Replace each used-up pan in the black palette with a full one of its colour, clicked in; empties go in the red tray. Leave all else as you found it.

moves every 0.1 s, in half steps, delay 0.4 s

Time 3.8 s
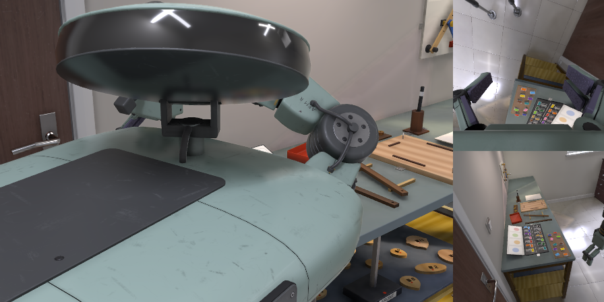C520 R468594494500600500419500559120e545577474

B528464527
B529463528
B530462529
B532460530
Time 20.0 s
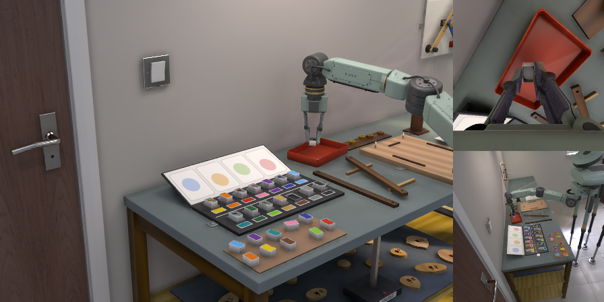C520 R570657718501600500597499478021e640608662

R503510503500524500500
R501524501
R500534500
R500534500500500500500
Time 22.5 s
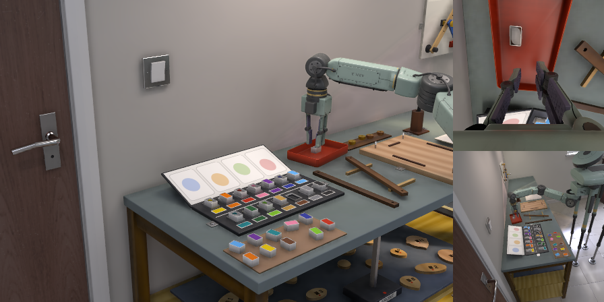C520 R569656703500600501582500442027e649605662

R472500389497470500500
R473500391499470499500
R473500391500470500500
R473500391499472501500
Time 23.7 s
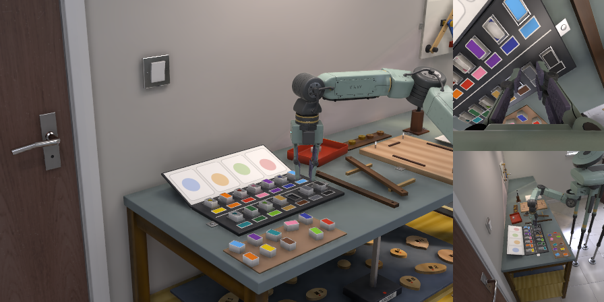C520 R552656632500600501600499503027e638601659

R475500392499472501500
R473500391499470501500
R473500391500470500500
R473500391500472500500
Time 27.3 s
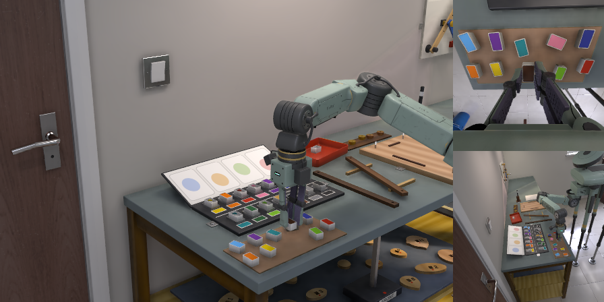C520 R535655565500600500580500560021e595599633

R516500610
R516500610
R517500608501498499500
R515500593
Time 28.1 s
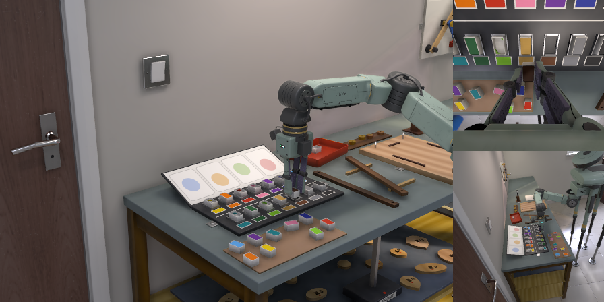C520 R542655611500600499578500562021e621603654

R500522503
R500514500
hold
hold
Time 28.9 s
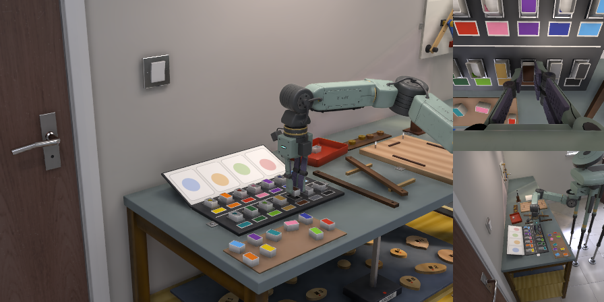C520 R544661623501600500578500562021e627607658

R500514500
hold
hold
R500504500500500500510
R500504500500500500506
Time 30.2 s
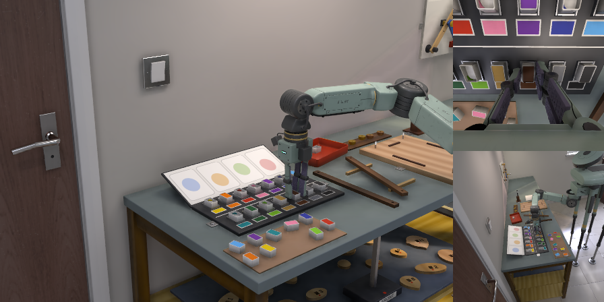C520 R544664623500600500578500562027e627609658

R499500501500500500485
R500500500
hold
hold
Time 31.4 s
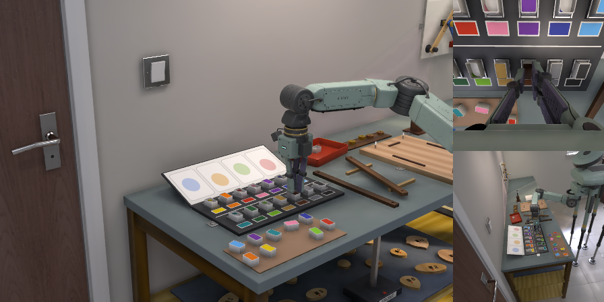C520 R544661623500600500578500562012e627607658

R500540500
R500544500
hold
hold
R500530500
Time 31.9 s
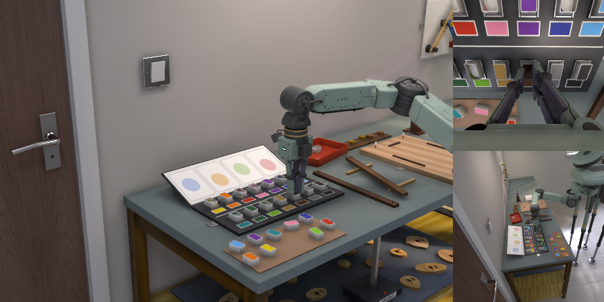C520 R544662623500600500578500562012e627608658

R500516500
R497494500e497502500
R493472496500500500515
R478466482
R462476467
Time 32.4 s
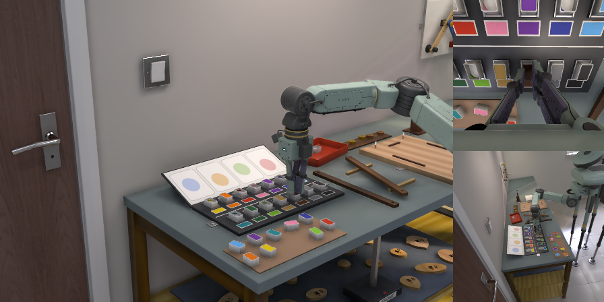C520 R544662623500600500578500562012e627608658

R442492451
R430500443
R433502446
R443504455
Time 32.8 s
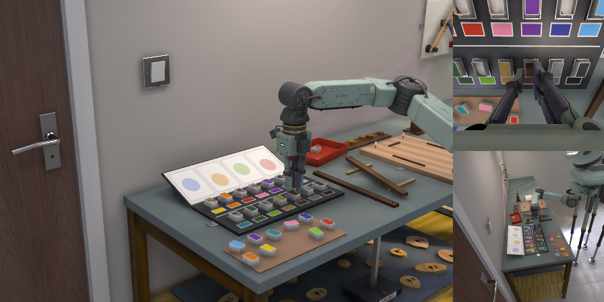C520 R542658622500600500578500562018e625606656

R466516474
R483528487
R494530495
R499524499
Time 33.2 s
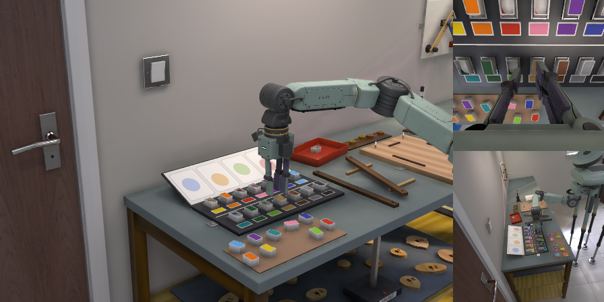C520 R528657611501600500578499562027e610605648

R501516501
R501510501500500500484
R500506500
R500504500
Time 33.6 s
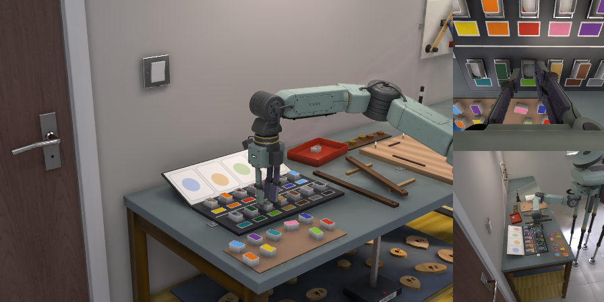C520 R523662607500600500578500562027e605607646

hold
hold
hold
hold
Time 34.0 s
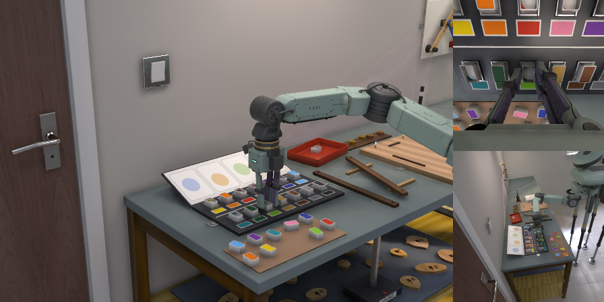C520 R524664607500600500578500562022e605608646

R500490500
R500478500
R500460500
R501446501
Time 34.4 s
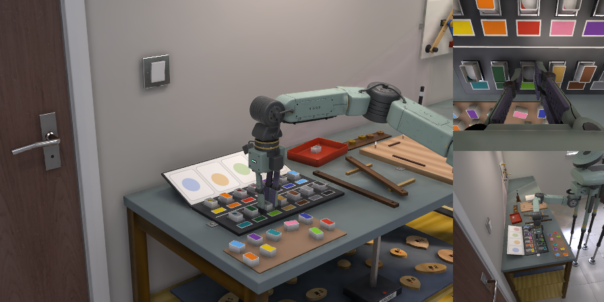C520 R524664607500600500578500562021e605608646

R506462514500504500500
R511472532500512500500
R524480560500522500500
R534494581499528499500
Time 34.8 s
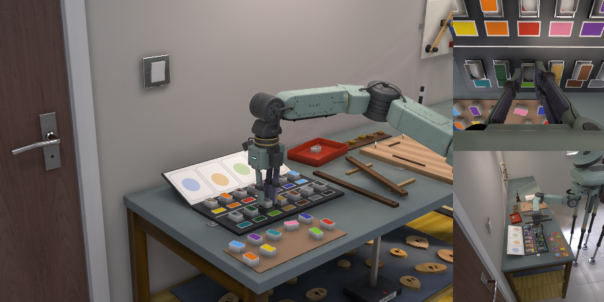C520 R524660607500600500578500562021e605606646

R541502598499536499500e561506537
R542502605500540500500e561506534
R542500607501542499500
R542500607501542499500
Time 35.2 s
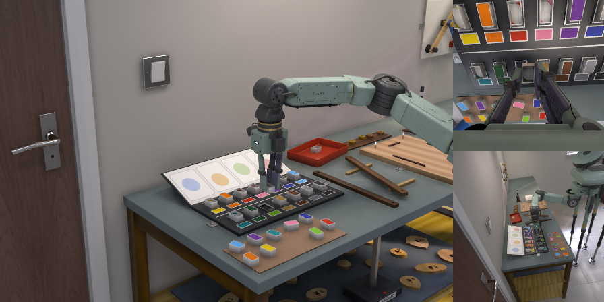C520 R526653614500600501583500555021e610603648

R542500605500542500500
R542500605500540500500
R544500609501542499500
R541502606503542500500
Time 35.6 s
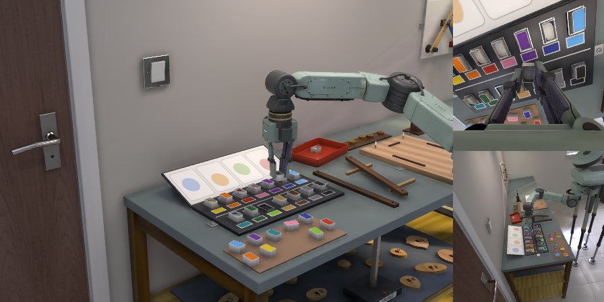C520 R535653636500600500595500530021e623604655

R541500606501542501500
R542500607500542500500
R545500607501542499500
R542500605501540499500
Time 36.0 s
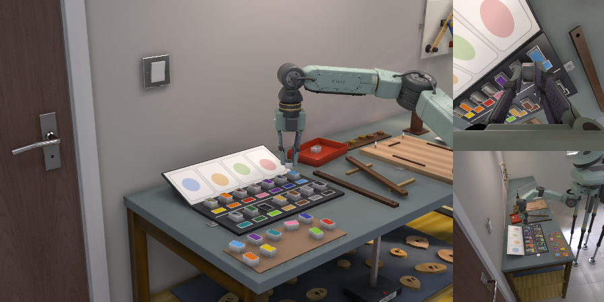C520 R544653658500600499600500499021e634603659

R542500607503540500500
R542502607501542501500
R539508599501538501500
R536514588501532499500
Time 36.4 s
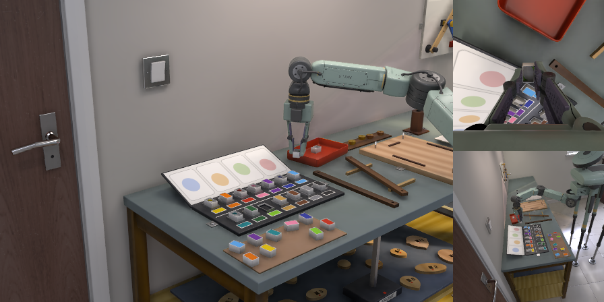C520 R553653681500600499595499469021e640604660

R525518564501522499500
R514520540503514500500
R506514520
hold
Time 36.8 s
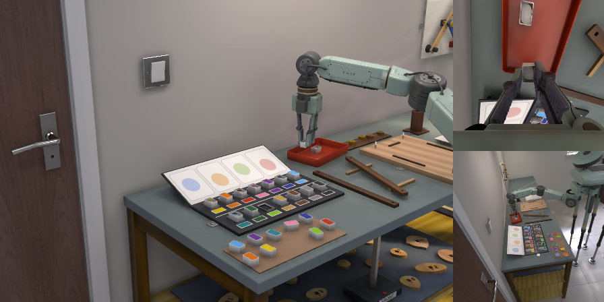C520 R563654704500600499581500442021e641605661

R499500499500500500500
hold
hold
R501506499
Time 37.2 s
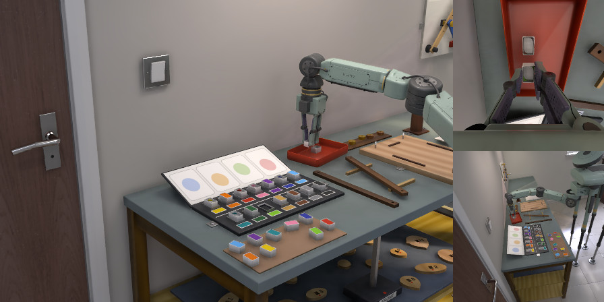C520 R567657714500600500574500433021e639608661

R503514500
R503528500
R501534501
R500530500
R500520500
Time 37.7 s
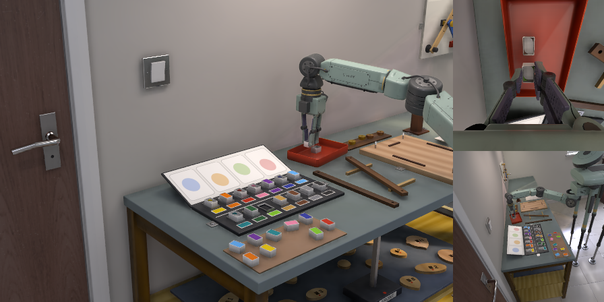C520 R567658713500600500574500433021e640608661

R500514500
R500508500500500500510
R500502500500500500506
hold
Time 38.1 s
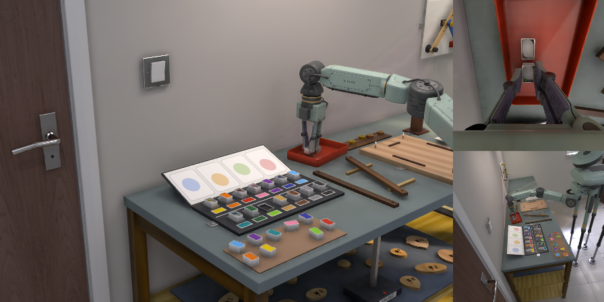C520 R567664714500600500574500433021e641611662

hold
hold
hold
R499486499
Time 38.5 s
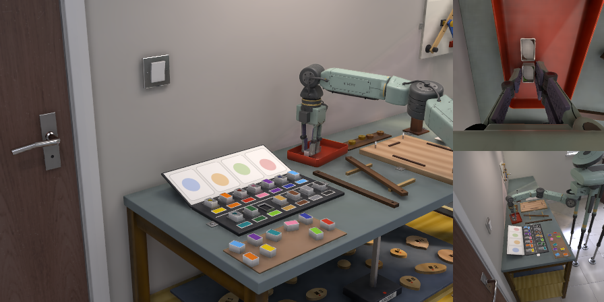C520 R567666713500600500574500433027e641611662

R499472499
R498458493500498500500
R498454485500496500500
R496466461500492500500
R495486435500490500500
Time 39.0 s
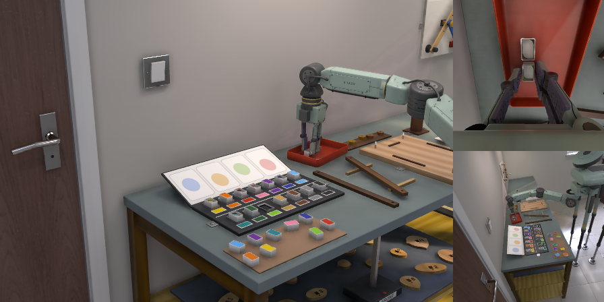C520 R567664713500600500574500433027e641611662

R491496410500484500500e540494504
R490498396499480499500
R489500386499474499500
R489500386497472500500
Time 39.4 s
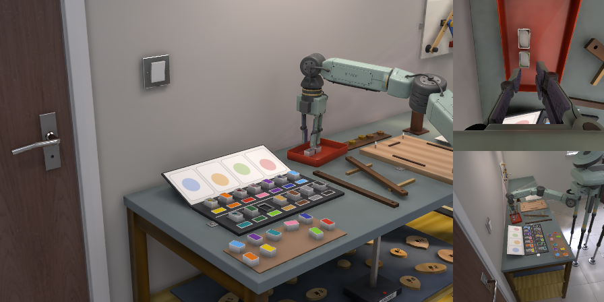C520 R566656707500600500577500436027e642607661

R489502389497470500500
R489502386497470500500
R487500384499470499500
R487498387499472499500
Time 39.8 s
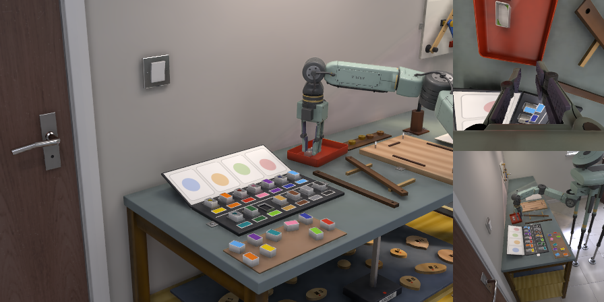C520 R564656685500600501586500449027e650604662

R487500387497470500500
R489500386497470500500
R487500387499470501500
R487500387500472500500
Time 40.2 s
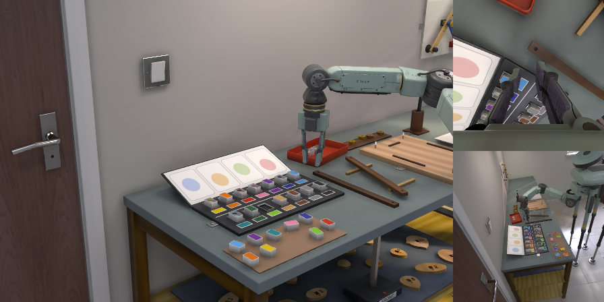C520 R561656661500600501595500469027e652602661

R489500389499472499500e454500493
R489500386497470500500
R489502389497470500500
R487500387500470500500
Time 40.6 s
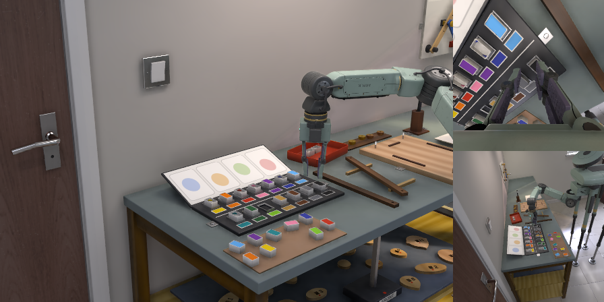C520 R559656637500600501600500490027e647600660

R487498384500470500500
R489500389499472499500
R489500389497472500500
R489502389499474501500e425498463
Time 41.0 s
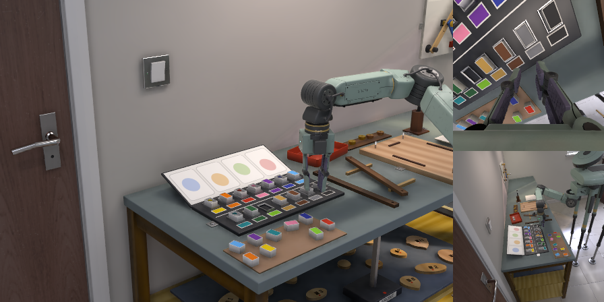C520 R556656613500600500599500512027e637600658

R489504394499478501500e425502460
R489508408499484499500
R492516432499488499500
R494518459499494501500
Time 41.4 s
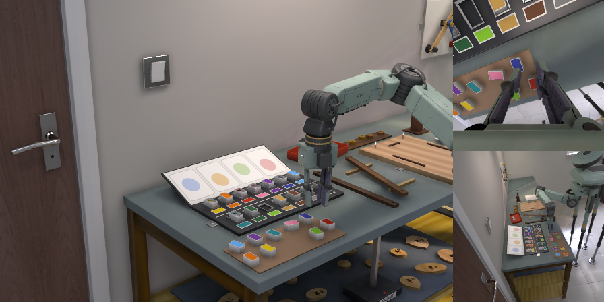C520 R554656589500600500595500533027e621597652

R498512482
R500504494
hold
hold
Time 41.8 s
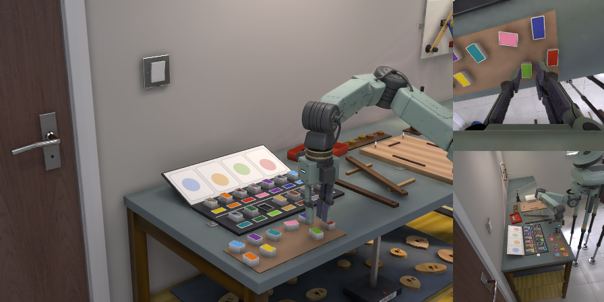C520 R552658572501600501590499543027e607597643

R501510501500498500500
R501520501
R500526503
R501524501
R500518500
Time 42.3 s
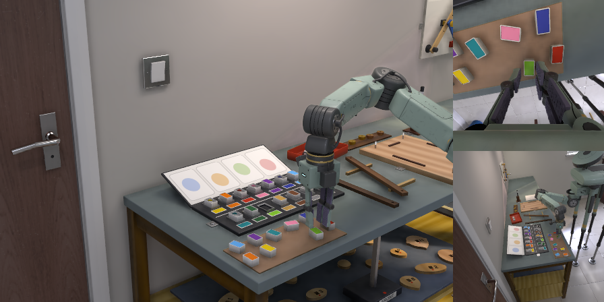C520 R552659570500600500590500543027e606598643

R500510500500500500484
R500506500
R500504500
hold
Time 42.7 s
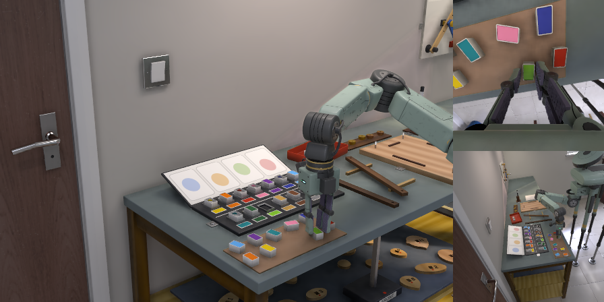C520 R552664570500600500590500544027e605600643

hold
hold
hold
R500488500
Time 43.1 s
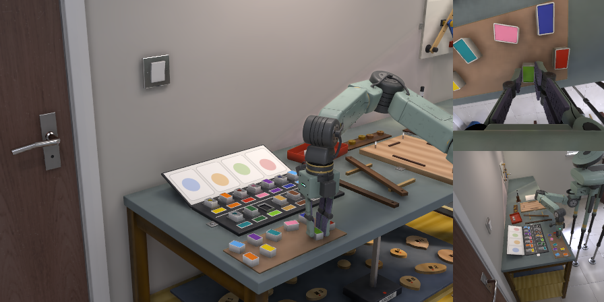C520 R552666570500600500590500544022e605600643

R499472501
R496454507
R489448515500498500500
R474460534500496500500
